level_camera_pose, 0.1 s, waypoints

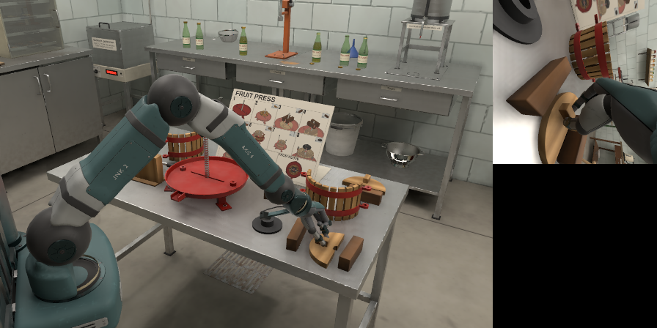R 219 680 923, 44 86 -25, 50 0 87, 6, tips 15 32 124, 16 61 125, 6 44 72. Base. Camera 716, 0 44 90, 100 -1 0
R555670481544586475550500587006t500500500i500500500m500500500 B500500500

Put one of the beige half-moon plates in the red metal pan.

R554670481553581475543500590000t501505499i501495499m500500496
